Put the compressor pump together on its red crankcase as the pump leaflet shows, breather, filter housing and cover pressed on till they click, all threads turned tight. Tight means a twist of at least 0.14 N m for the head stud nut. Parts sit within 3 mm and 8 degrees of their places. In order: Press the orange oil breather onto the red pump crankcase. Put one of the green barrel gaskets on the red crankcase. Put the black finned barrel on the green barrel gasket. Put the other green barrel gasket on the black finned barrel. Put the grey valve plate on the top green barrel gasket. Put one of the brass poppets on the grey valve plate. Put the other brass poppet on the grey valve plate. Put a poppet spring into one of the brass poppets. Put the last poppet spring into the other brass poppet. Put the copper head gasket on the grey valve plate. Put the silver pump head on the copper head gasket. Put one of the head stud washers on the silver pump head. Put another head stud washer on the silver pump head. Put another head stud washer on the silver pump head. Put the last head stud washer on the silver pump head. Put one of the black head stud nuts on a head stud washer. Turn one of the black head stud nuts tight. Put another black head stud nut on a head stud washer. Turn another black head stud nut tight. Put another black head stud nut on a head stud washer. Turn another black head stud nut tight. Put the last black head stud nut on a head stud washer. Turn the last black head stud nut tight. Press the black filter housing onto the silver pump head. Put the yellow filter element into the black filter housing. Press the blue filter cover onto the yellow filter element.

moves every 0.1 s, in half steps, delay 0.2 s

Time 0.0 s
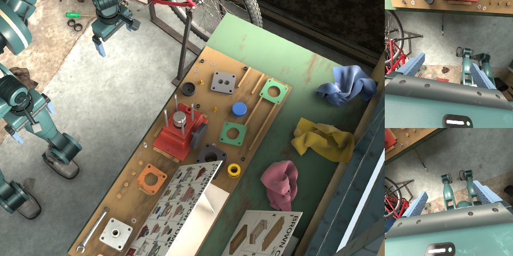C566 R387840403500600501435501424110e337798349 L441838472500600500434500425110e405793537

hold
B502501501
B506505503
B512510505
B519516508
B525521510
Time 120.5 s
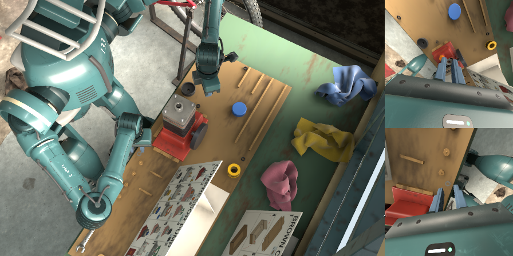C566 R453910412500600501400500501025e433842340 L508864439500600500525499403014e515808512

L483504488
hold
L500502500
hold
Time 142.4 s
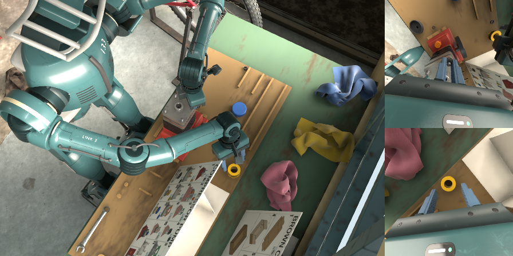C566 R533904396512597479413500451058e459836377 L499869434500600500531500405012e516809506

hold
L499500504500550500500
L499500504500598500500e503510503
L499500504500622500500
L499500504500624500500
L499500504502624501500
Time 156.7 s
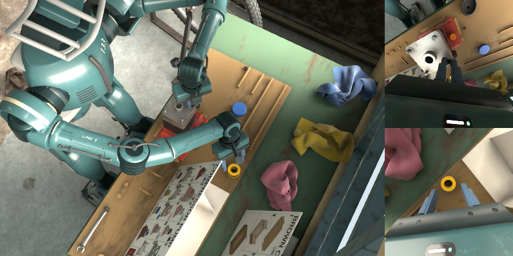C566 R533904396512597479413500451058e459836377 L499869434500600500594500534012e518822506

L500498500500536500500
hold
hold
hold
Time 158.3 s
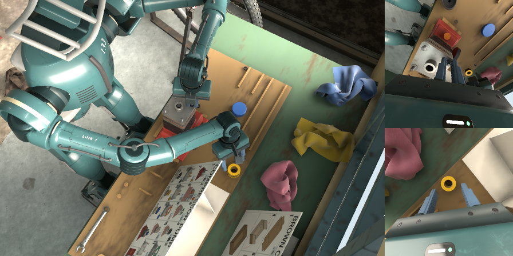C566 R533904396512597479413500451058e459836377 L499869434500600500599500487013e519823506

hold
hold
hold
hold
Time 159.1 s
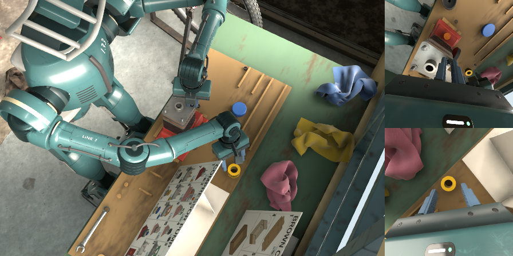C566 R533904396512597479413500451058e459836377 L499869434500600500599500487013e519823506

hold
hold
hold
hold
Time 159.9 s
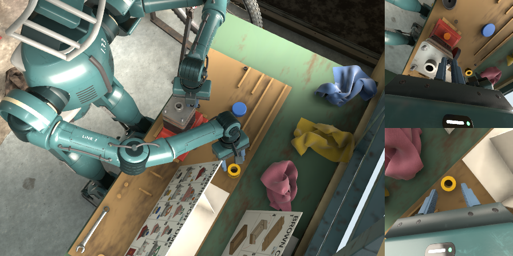C566 R533904396512597479413500451058e459836377 L499869434500600500599500487013e519823506

hold
hold
hold
hold
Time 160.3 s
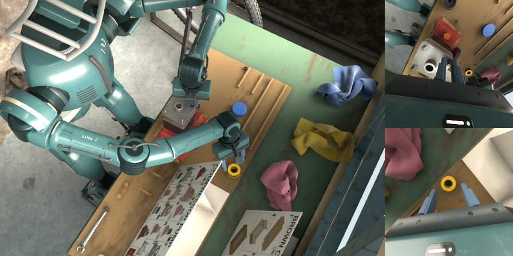C566 R533904396512597479413500451058e459836377 L499869434500600500599500487013e519823506

hold
hold
hold
hold
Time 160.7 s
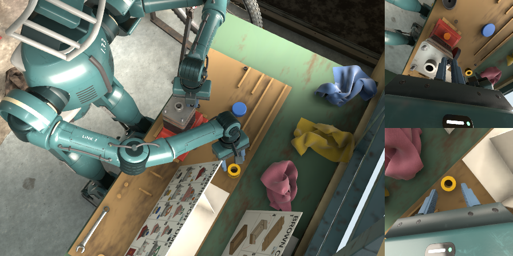C566 R533904396512597479413500451058e459836377 L499869434500600500599500487013e519823506

hold
hold
hold
hold
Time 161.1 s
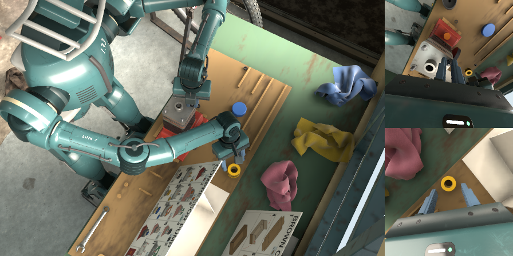C566 R533904396512597479413500451058e459836377 L499869434500600500599500487013e519823506

hold
hold
hold
hold
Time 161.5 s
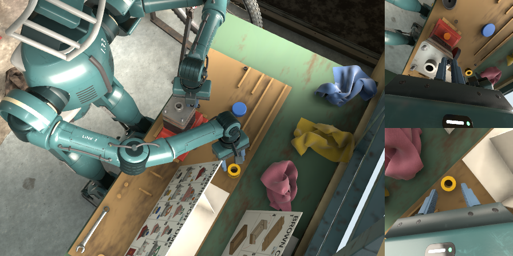C566 R533904396512597479413500451058e459836377 L499869434500600500599500487013e519823506

hold
hold
hold
hold
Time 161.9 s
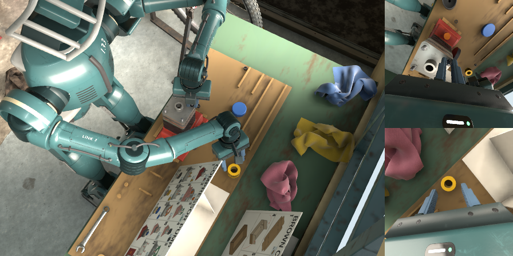C566 R533904396512597479413500451058e459836377 L499869434500600500599500487013e519823506

hold
hold
hold
hold
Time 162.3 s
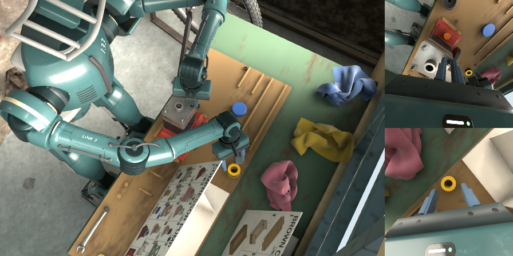C566 R533904396512597479413500451058e459836377 L499869434500600500599500487013e519823506

hold
hold
hold
hold
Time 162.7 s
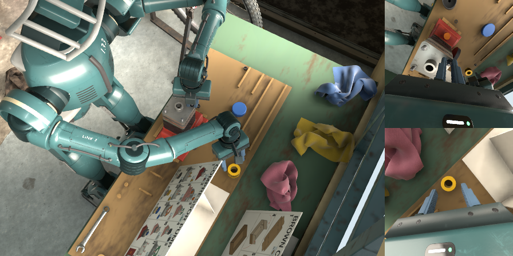C566 R533904396512597479413500451058e459836377 L499869434500600500599500487013e519823506

hold
hold
hold
hold
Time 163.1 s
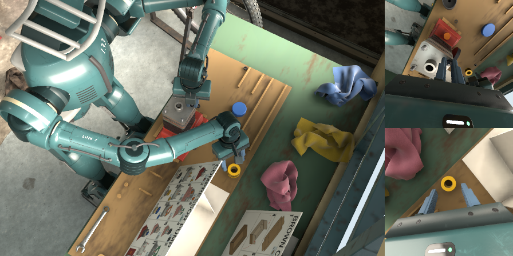C566 R533904396512597479413500451058e459836377 L499869434500600500599500487013e519823506

hold
hold
hold
hold
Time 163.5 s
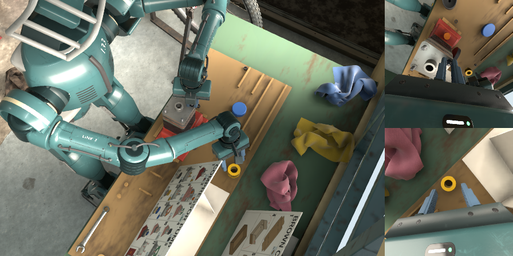C566 R533904396512597479413500451058e459836377 L499869434500600500599500487013e519823506

hold
hold
hold
hold
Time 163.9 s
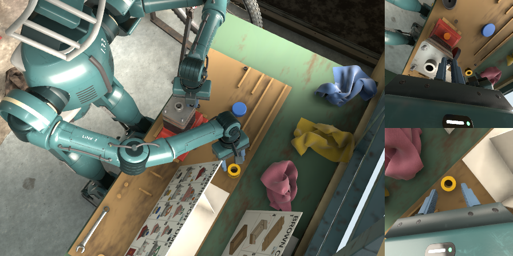C566 R533904396512597479413500451058e459836377 L499869434500600500599500487013e519823506

hold
hold
hold
L499498502500502500513
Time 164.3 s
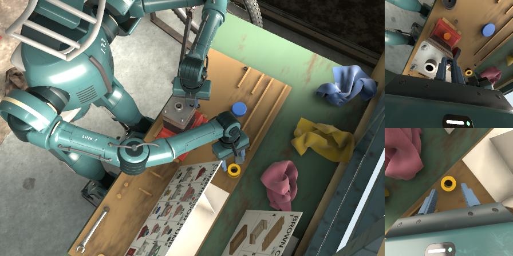C566 R533904396512597479413500451058e459836377 L499869434500600500599500487012e519823506

hold
hold
hold
hold
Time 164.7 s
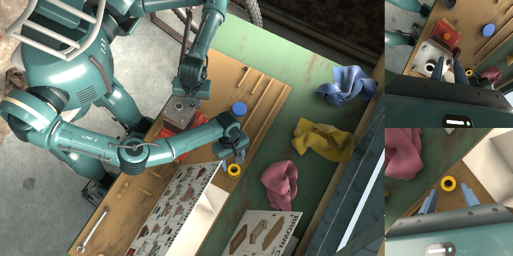C566 R532904396512597479413500451058e459836377 L499869434500600500599500487025e518823506

L500494500500490500500
L500482500500476500500
L500472500500472500500
L501466504500480500500
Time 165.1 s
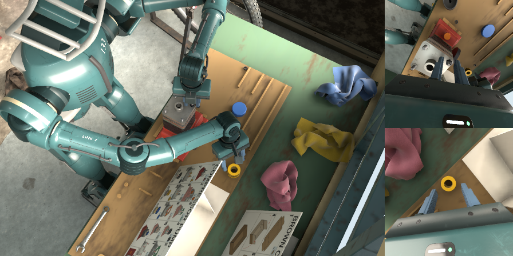C566 R533904396512597479413500451058e459836377 L499868434500600500600500494025e518822506

L505468525500476500500
L509474551500460500500e492486554
L513490573499438502500e486492581
L515510582499420502500e480506592
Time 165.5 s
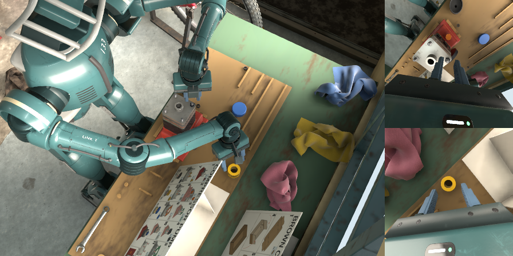C566 R533904396512597479413500451058e459836377 L500861439500600499599500515025e518819511

L516532576499410502500e476516585
L517548562501406504500e476518572
L514560544501406504500
L511568531501406504500
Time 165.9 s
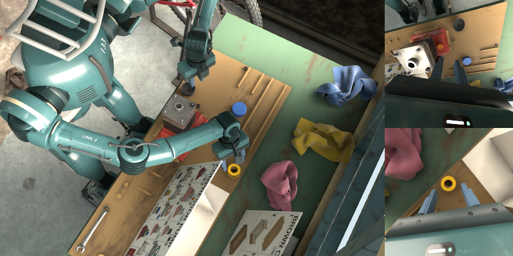C566 R533904396512597479413500451058e459836377 L504867454498600498572502569025e513821529

L509572519501406504500
L507574512501406504500
L505576506501408502500
L503578503501408502500e498524501
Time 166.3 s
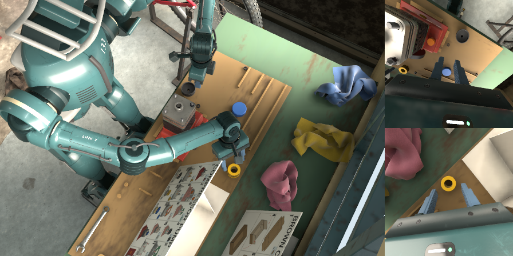C566 R533904396512597479413500451058e459836377 L505881459496600497512504599025e510828535

L502582501503408505500
L501590498502408507500
L499586496501422504500
L499576498501440502500
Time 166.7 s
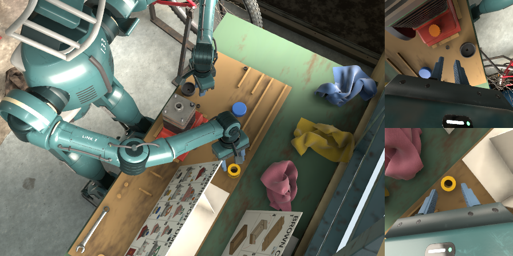C566 R532904396512597479413500451058e459836377 L506899459495600496449501586025e510834535

L499550498500464500500
L499522498500486500500
hold
L500500500500500500500
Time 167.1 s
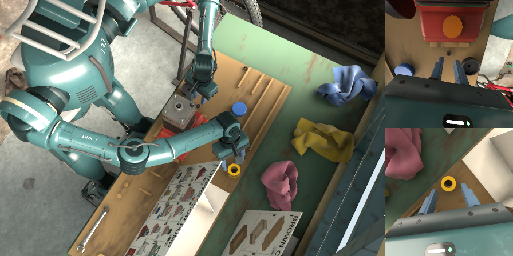C566 R533904396512597479413500451058e459836377 L506910458495600495426500567025e510839534

hold
hold
hold
hold
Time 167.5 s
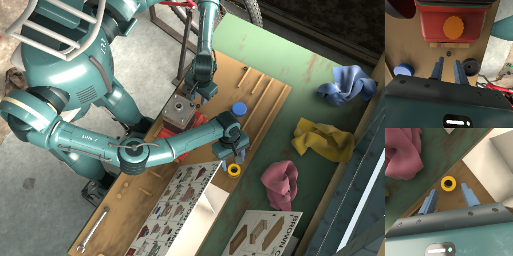C566 R533904396512597479413500451058e459836377 L506910458495600495426500567025e510839534

L499522498500496500500
L499542498500494500500
L499546498
L499532498
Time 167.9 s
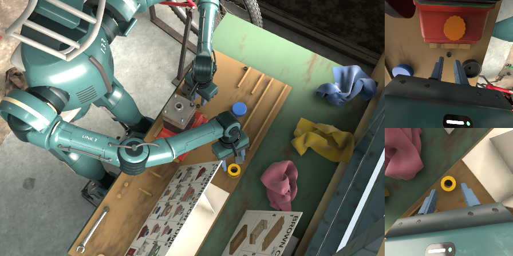C566 R532904396512597479413500451058e459836377 L506914458495600495424500566025e510841533

L498518499
hold
hold
L500498500498500499475
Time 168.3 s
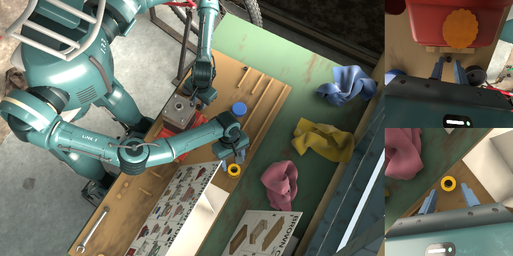C566 R533904396512597479413500451058e459836377 L506919458495600495424500565025e510843532

hold
L500500500500500500500
hold
hold
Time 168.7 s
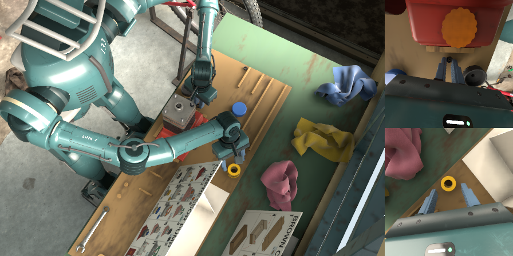C566 R532904396512597479413500451058e459836377 L506918458496600494424501565012e510843533

hold
hold
hold
hold
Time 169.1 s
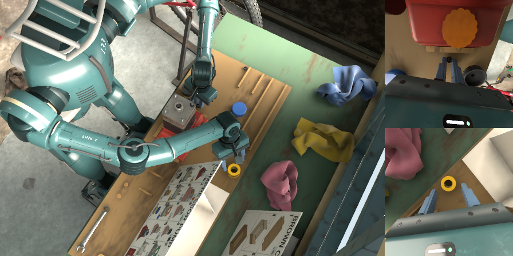C566 R532904396512597479413500451058e459836377 L505918458496600494424500565012e510843533

hold
hold
hold
hold
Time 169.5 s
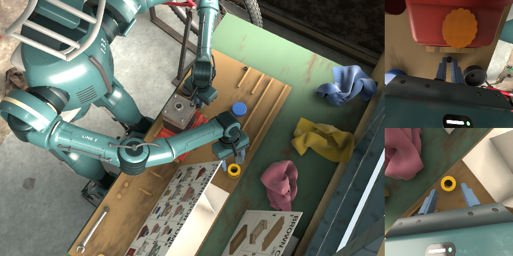C566 R532904396512597479413500451058e459836377 L505918458496600494424500565012e510843533

hold
hold
hold
hold
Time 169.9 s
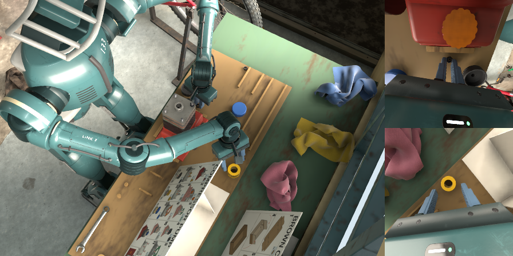C566 R532904396512597479413500451058e459836377 L505918458496600494424500565012e510843533

L500474500e502484501
L501444498500496500500e502472507
L504410495500482500500e501462509
L502390492502464501500
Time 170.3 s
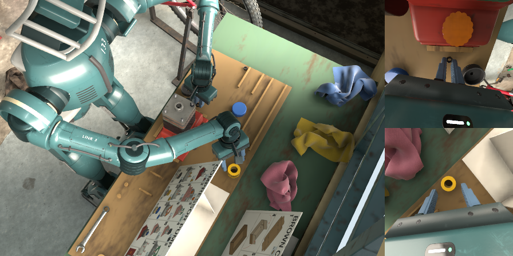C566 R533904396512597479413500451058e459836377 L506913458496600494424501564012e510840533

L502376488502444501500
L498374480502430501500
L492376470502422501500
L486380462502418501500e518444453
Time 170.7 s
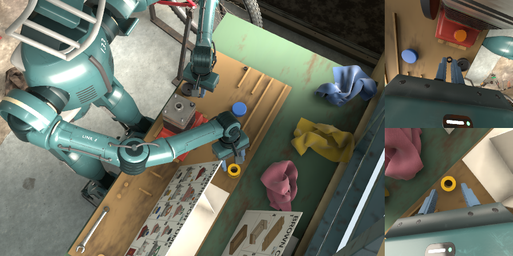C566 R532904396512597479413500451058e459836377 L506889455498600494406500533012e511832533

L475388451502416501500
L464400441500414500500
L444422430500416500500
L426446427498422499500
